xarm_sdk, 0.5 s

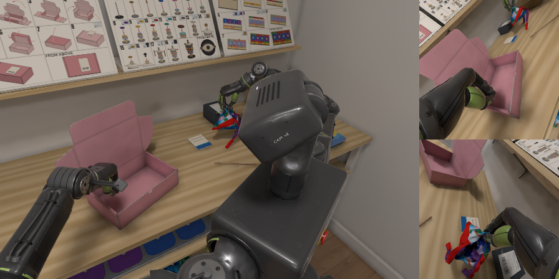R 476 -477 920, 14 8 -99, 78 60 16, 0, tips 15 40 125, 19 53 126, 3 48 126, -12 46 122, -28 49 110. L 471 109 893, 12 -18 -98, -55 81 -21, 0, tips 14 -40 124, 22 -49 125, 4 -51 125, -13 -51 121, -27 -53 109. Base. Camera -79 387 1466, 49 -66 -57, -80 -61 2
right.set_servo_cartesian([476.1, -477.4, 919.7, 170.8, 1.1, 127.4])
right.set_gripper_position(0)
right.move_thumb(14.5, 40.1, 125.1)
right.move_index(19.4, 52.6, 126.1)
right.move_middle(3.2, 47.7, 125.6)
right.move_ring(-12.0, 46.5, 121.8)
right.move_little(-27.7, 49.0, 109.6)
left.set_servo_cartesian([471.2, 109.3, 893.2, -167.6, 0.1, -145.8])
left.set_gripper_position(0)
left.move_thumb(14.0, -40.0, 123.6)
left.move_index(21.8, -48.9, 125.1)
left.move_middle(4.4, -50.9, 124.8)
left.move_ring(-13.0, -51.4, 121.5)
left.move_little(-27.2, -53.1, 109.0)
base.move(0.0, 0.0, 0.0)

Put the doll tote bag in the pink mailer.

right.set_servo_cartesian([478.6, -397.2, 974.4, 171.4, 0.1, 128.8])
right.move_thumb(18.1, 65.9, 113.6)
right.move_index(19.7, 36.9, 119.8)
right.move_middle(4.6, 40.5, 121.6)
right.move_little(-27.7, 49.8, 109.6)
left.set_servo_cartesian([473.6, 116.3, 893.7, -167.0, 0.1, -146.8])
left.move_thumb(13.9, -43.2, 122.6)
left.move_index(22.0, -50.1, 125.1)
left.move_middle(4.5, -50.7, 124.7)
left.move_little(-27.2, -53.5, 108.9)
